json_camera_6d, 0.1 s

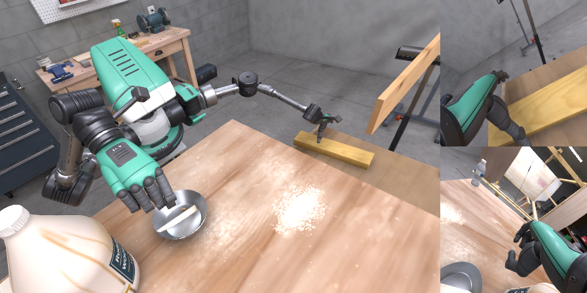R -103 102 418, 29 80 52, 66 22 -71, 10, tips 18 29 107, 17 65 108, 6 44 74, -10 40 66, -21 39 59. L 521 -69 1134, 30 71 64, -59 66 -46, 96, tips 15 32 111, 21 -125 111, 4 -125 113, -12 -126 109, -29 -120 89. Camera 872, -15 -73 -66
{"right": {"position": [-0.103, 0.102, 0.418], "rotation": [0.689, -0.554, 0.467, 0.663, 0.224, -0.714], "gripper": 0.010, "thumb": [0.018, 0.029, 0.107], "index": [0.017, 0.065, 0.108], "middle": [0.006, 0.044, 0.074], "ring": [-0.010, 0.040, 0.066], "little": [-0.021, 0.039, 0.059]}, "left": {"position": [0.521, -0.069, 1.134], "rotation": [0.750, 0.239, -0.617, -0.592, 0.659, -0.464], "gripper": 0.096, "thumb": [0.015, 0.032, 0.111], "index": [0.021, -0.125, 0.111], "middle": [0.004, -0.125, 0.113], "ring": [-0.012, -0.126, 0.109], "little": [-0.029, -0.120, 0.089]}}

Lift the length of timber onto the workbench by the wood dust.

{"right": {"position": [-0.102, 0.103, 0.418], "rotation": [0.689, -0.554, 0.467, 0.664, 0.224, -0.714], "gripper": 0.011, "thumb": [0.018, 0.029, 0.107], "index": [0.017, 0.064, 0.108], "middle": [0.006, 0.044, 0.074], "ring": [-0.010, 0.040, 0.066], "little": [-0.021, 0.039, 0.059]}, "left": {"position": [0.546, -0.043, 1.116], "rotation": [0.749, 0.239, -0.617, -0.592, 0.660, -0.463], "gripper": 0.096, "thumb": [0.015, 0.026, 0.113], "index": [0.021, -0.121, 0.113], "middle": [0.004, -0.123, 0.113], "ring": [-0.012, -0.126, 0.109], "little": [-0.029, -0.121, 0.089]}}
